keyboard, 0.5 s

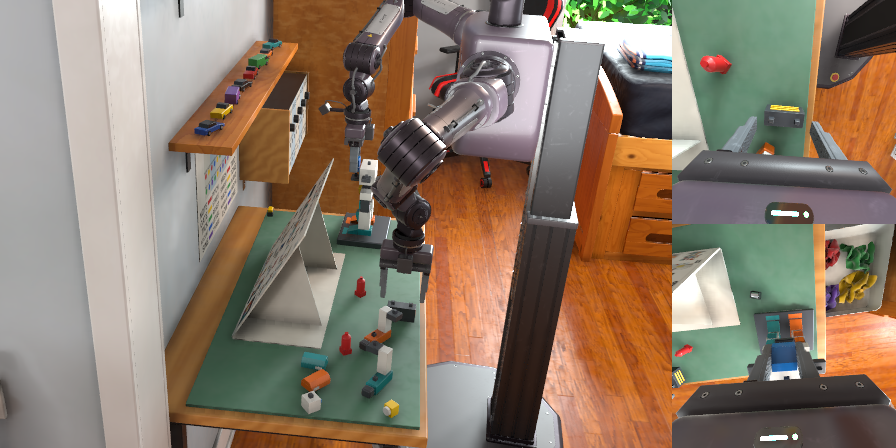R 81 747 1853, 0 100 0, 15 0 99, 32. L 187 882 1436, 0 100 0, 98 0 -18, 76. Base. Camera 954, 2 45 89, 100 -4 0

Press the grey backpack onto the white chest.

R> d2 f14 w1 x5 L> f34 x5
